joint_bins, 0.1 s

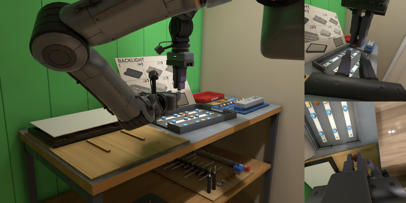R joints 110 20 -117 101 -67 15 -96, 479 -96 182, 0 0 -100, -100 8 0, 12. L joints 70 36 -124 103 40 8 -115, 462 -47 154, 34 -94 0, -94 -34 0, 24. Torso joints 602. Base. Camera -152 641 342, 71 -67 -22, -69 -73 0

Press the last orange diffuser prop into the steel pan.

126 135 123 127 131 125 119 0 128 132 129 129 126 129 128 174 128 128 128 128
